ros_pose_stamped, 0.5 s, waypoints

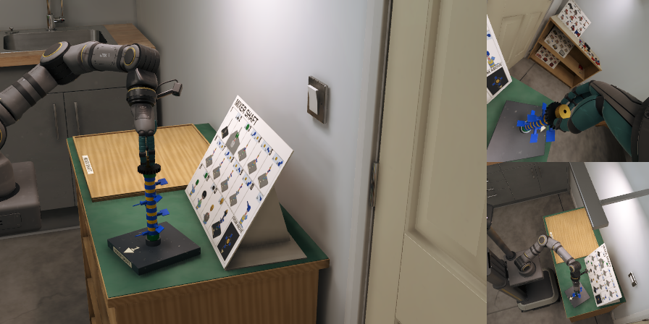R 412 -302 230, 0 1 -100, -27 -96 -1, 27, tips 13 20 105, 21 60 106, 4 59 105. Base. Camera 177 -1611 760, 30 87 -38, 95 -32 0
pose: {position: {x: 0.4117, y: -0.3025, z: 0.2304}, orientation: {x: -0.991, y: 0.137, z: -0.002, w: 0.006}}
gripper: {position: 0.0269}
thumb: {thumb_x: 0.0130, thumb_y: 0.0197, thumb_z: 0.1048}
index: {index_x: 0.0207, index_y: 0.0596, index_z: 0.1060}
middle: {middle_x: 0.0044, middle_y: 0.0589, middle_z: 0.1054}
base: {forward: 0.0000, left: 0.0000, turn_left: 0.000}

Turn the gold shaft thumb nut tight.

pose: {position: {x: 0.4095, y: -0.3022, z: 0.2283}, orientation: {x: -0.905, y: -0.425, z: 0.002, w: 0.005}}
gripper: {position: 0.0316}
thumb: {thumb_x: 0.0131, thumb_y: 0.0168, thumb_z: 0.1048}
index: {index_x: 0.0198, index_y: 0.0616, index_z: 0.1060}
middle: {middle_x: 0.0054, middle_y: 0.0615, middle_z: 0.1053}
base: {forward: 0.0000, left: 0.0001, turn_left: 0.000}
